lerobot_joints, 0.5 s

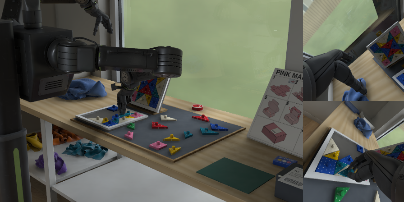R joints 87 49 -111 125 63 -38 19, 401 -69 72, -1 -3 -100, 40 92 -3, 6, tips 13 30 104, 20 47 106, 6 49 105, -8 35 49, -18 34 44. L joints 139 50 -120 108 91 -68 56, 529 209 364, 0 0 -100, -100 0 0, 81, tips 13 10 103, 18 -89 104, 3 -90 105, -11 -90 102, -24 -88 86. Torso joints 670. Base. Camera -680 -1322 624, 68 68 -29, 71 -71 0
{"right_j1.pos": 87.3, "right_j2.pos": 48.7, "right_j3.pos": -111.1, "right_j4.pos": 124.7, "right_j5.pos": 63.2, "right_j6.pos": -37.9, "right_j7.pos": 19.0, "right_grip.pos": 8, "right_thumb_x.pos": 12.5, "right_thumb_y.pos": 29.5, "right_thumb_z.pos": 104.4, "right_index_x.pos": 20.4, "right_index_y.pos": 47.2, "right_index_z.pos": 105.6, "right_middle_x.pos": 5.6, "right_middle_y.pos": 49.3, "right_middle_z.pos": 105.0, "right_ring_x.pos": -8.2, "right_ring_y.pos": 35.0, "right_ring_z.pos": 48.8, "right_little_x.pos": -18.1, "right_little_y.pos": 34.1, "right_little_z.pos": 44.1, "left_j1.pos": 138.9, "left_j2.pos": 49.9, "left_j3.pos": -120.0, "left_j4.pos": 108.1, "left_j5.pos": 91.0, "left_j6.pos": -68.0, "left_j7.pos": 55.9, "left_grip.pos": 100, "left_thumb_x.pos": 12.6, "left_thumb_y.pos": 10.3, "left_thumb_z.pos": 103.3, "left_index_x.pos": 17.7, "left_index_y.pos": -89.0, "left_index_z.pos": 104.3, "left_middle_x.pos": 3.3, "left_middle_y.pos": -89.5, "left_middle_z.pos": 105.2, "left_ring_x.pos": -10.5, "left_ring_y.pos": -90.1, "left_ring_z.pos": 102.1, "left_little_x.pos": -23.7, "left_little_y.pos": -87.9, "left_little_z.pos": 85.7, "t1.pos": 669.7, "forward.pos": 0.0, "left.pos": 0.0, "turn_left.pos": 0.0}

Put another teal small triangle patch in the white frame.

{"right_j1.pos": 75.6, "right_j2.pos": 21.6, "right_j3.pos": -103.9, "right_j4.pos": 128.7, "right_j5.pos": 30.3, "right_j6.pos": -77.1, "right_j7.pos": 82.9, "right_grip.pos": 0, "right_thumb_x.pos": 13.4, "right_thumb_y.pos": 37.3, "right_thumb_z.pos": 102.1, "right_index_x.pos": 19.4, "right_index_y.pos": 43.2, "right_index_z.pos": 104.3, "right_middle_x.pos": 5.4, "right_middle_y.pos": 46.0, "right_middle_z.pos": 103.8, "right_ring_x.pos": -8.3, "right_ring_y.pos": 34.2, "right_ring_z.pos": 49.5, "right_little_x.pos": -17.8, "right_little_y.pos": 34.1, "right_little_z.pos": 44.0, "left_j1.pos": 138.9, "left_j2.pos": 50.0, "left_j3.pos": -120.0, "left_j4.pos": 108.3, "left_j5.pos": 90.9, "left_j6.pos": -67.9, "left_j7.pos": 56.1, "left_grip.pos": 100, "left_thumb_x.pos": 12.6, "left_thumb_y.pos": 10.3, "left_thumb_z.pos": 103.3, "left_index_x.pos": 17.7, "left_index_y.pos": -89.0, "left_index_z.pos": 104.3, "left_middle_x.pos": 3.3, "left_middle_y.pos": -89.5, "left_middle_z.pos": 105.2, "left_ring_x.pos": -10.5, "left_ring_y.pos": -90.1, "left_ring_z.pos": 102.1, "left_little_x.pos": -23.7, "left_little_y.pos": -87.9, "left_little_z.pos": 85.7, "t1.pos": 670.9, "forward.pos": -0.2, "left.pos": 0.1, "turn_left.pos": 0.0}
